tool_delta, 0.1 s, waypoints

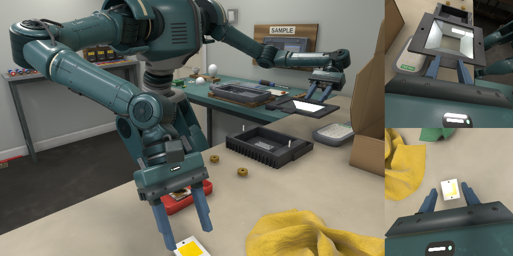R -17 321 343, 27 87 -42, -84 0 -54, 59. L 422 274 919, -62 58 -53, -65 1 76, 39. Base. Camera 375, -1 37 93, 100 3 0

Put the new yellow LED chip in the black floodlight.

R486502526500500501500 L501500500501501500461 B500500500
